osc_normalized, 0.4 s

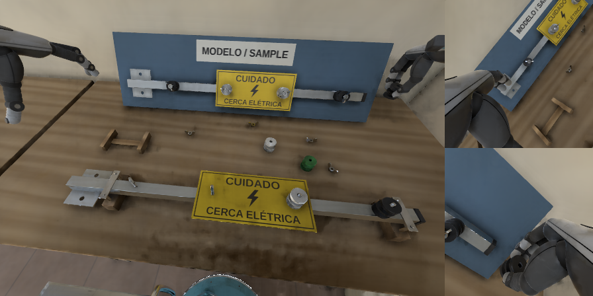R 642 -406 145, 1 -1 -100, 99 -12 1, 23, tips 15 28 124, 21 65 125, 4 66 126. L 432 341 212, -1 0 -100, -97 26 1, 96, tips 15 33 110, 21 -126 110, 4 -126 112. Base. Head 6 51. Camera 178 8 412, 62 6 -78, 10 -99 0

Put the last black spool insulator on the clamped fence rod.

[-0.049, 0.071, 0.081, -0.001, 0.005, 0.035, 0.83, -0.005, -0.027, 0.013, 0.004, 0.019, 0.008, -0.003, 0.007, 0.001, 0.000, 0.000, 0.000, 0.000, 0.000, 0.000, -1.00, 0.000, 0.000, 0.000, 0.000, 0.000, 0.000, 0.000, 0.000, 0.000, 0.000, 0.000, 0.000, 0.000, 0.000]
